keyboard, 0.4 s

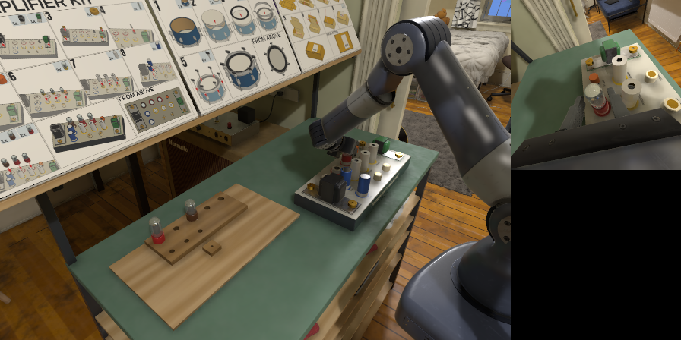R 295 533 960, 52 57 64, 78 0 -63, 44. Base. Camera 647, -1 54 84, 100 2 0

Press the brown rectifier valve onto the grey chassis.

> a34 r18 s37 q3
